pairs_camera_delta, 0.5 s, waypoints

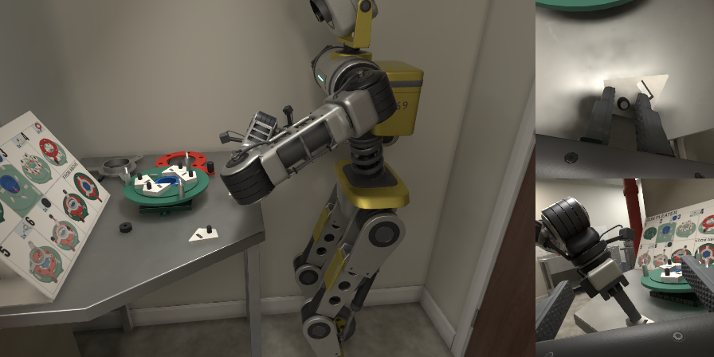R -8 -130 1120, -58 13 -81, -80 -30 52, 110. L -87 23 1054, -37 77 52, 32 -42 85, 21. Base. Camera 514, -1 -90 -44

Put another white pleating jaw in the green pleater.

L: position x=+0 y=+3 z=+1 | base forward=+0 left=+0 turn_left=+0.0
